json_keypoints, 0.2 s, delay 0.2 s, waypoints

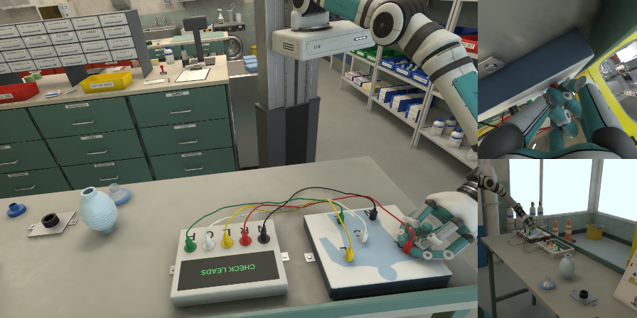R 724 -203 895, -5 -83 -56, 1 -56 83, 24, tips 0 32 90, 9 1 140, -3 -11 124, 8 -14 107, -14 3 142. Base. Camera 933 -630 1381, -79 27 -54, 38 92 -10
{"arm": {"points": [730.2, -103.4, 961.5, 723.7, -190.6, 876.4, 724.0, -215.1, 912.9], "thumb": [0.0, 32.0, 90.4], "index": [9.0, 1.0, 139.9], "middle": [-3.1, -11.4, 124.3], "ring": [8.2, -13.9, 106.8], "little": [-14.1, 2.9, 142.2]}, "base": [0.0, 0.0, 0.000]}

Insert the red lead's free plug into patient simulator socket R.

{"arm": {"points": [729.1, -104.8, 962.5, 722.7, -190.3, 875.1, 723.0, -217.7, 915.5], "thumb": [0.0, 27.8, 99.9], "index": [1.9, -1.4, 134.2], "middle": [-11.2, -16.2, 111.7], "ring": [12.3, -17.0, 93.4], "little": [-6.8, -0.3, 136.9]}, "base": [0.1, 0.2, 0.000]}
